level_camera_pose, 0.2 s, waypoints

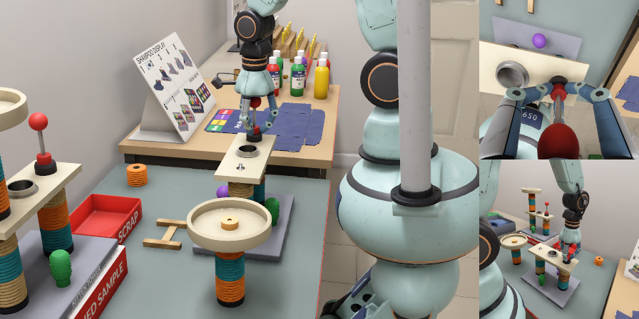R 34 475 1274, 0 100 0, 49 -1 87, 22, tips 0 -19 146, 16 10 146, -17 9 146. Base. Camera 706, 0 40 92, 100 0 0
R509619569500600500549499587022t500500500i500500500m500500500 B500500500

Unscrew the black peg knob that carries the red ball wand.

R509619569500600501502499600008t500506497i493496496m508496496
